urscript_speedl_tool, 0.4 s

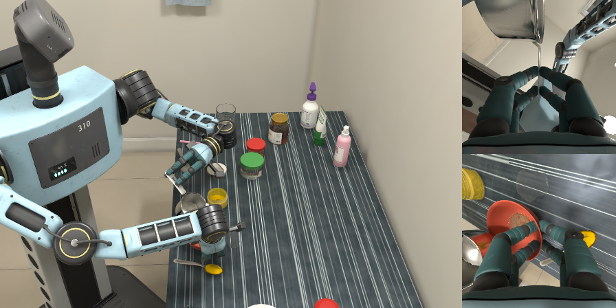R -49 1045 900, -6 90 44, 30 44 -85, 0, tips 18 -7 129, 19 5 130, -19 7 131, -19 -6 130. L -151 913 1033, -65 12 -75, 36 -82 -44, 0, tips 19 6 130, 19 -6 131, -19 -6 131, -19 6 130. Camera 1080, 1 63 78, 100 -1 0

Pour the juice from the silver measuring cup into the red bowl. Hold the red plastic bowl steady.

speedl(in_tool([0.000, 0.000, 0.000, 0.00, 0.00, 0.00]), a=5) # right
rq_move(255) # right
set_thumb([0.001, -0.003, 0.003]) # right
set_index([-0.003, 0.001, 0.001]) # right
set_middle([-0.003, -0.002, 0.001]) # right
set_ring([-0.003, 0.000, 0.000]) # right
speedl(in_tool([0.004, 0.021, -0.005, 0.03, -0.03, -0.19]), a=5) # left
rq_move(255) # left
set_thumb([0.000, 0.000, 0.000]) # left
set_index([0.000, 0.000, 0.000]) # left
set_middle([0.000, 0.001, -0.003]) # left
set_ring([0.000, 0.000, 0.000]) # left
